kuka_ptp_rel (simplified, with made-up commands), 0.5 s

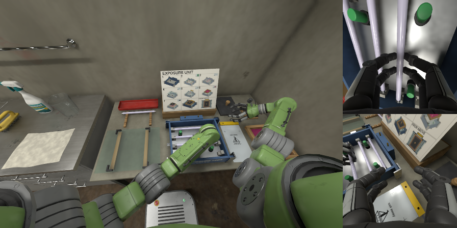R joints 48 34 39 18 97 -131 37, 565 -456 170, 38 66 -64, 86 -50 0, 62, tips 18 -39 146, 18 39 147, -18 39 147, -18 -39 147. L joints -56 3 60 34 22 -107 89, 418 -202 57, 26 0 -97, -97 0 -26, 10, tips 19 14 145, 18 -13 146, -18 -13 145, -18 13 146. Torso joints 748. Base. Camera 109 -10 769, 63 -5 -78, -8 -100 0

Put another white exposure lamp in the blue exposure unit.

R: PTP_REL {A1 0.00, A2 -0.06, A3 0.08, A4 0.01, A5 0.02, A6 -0.02, A7 0.03}
R: GRIP(62.1)
L: PTP_REL {A1 -0.27, A2 1.22, A3 -2.25, A4 -1.07, A5 -1.37, A6 1.96, A7 0.15}
L: GRIP(0.0)
L: SET_thumb({thumb_x 0.0, thumb_y 3.2, thumb_z 1.1})
L: SET_index({index_x 0.0, index_y -5.0, index_z 3.0})
L: SET_middle({middle_x 0.0, middle_y -4.1, middle_z 2.1})
L: SET_ring({ring_x 0.0, ring_y 6.0, ring_z 3.0})
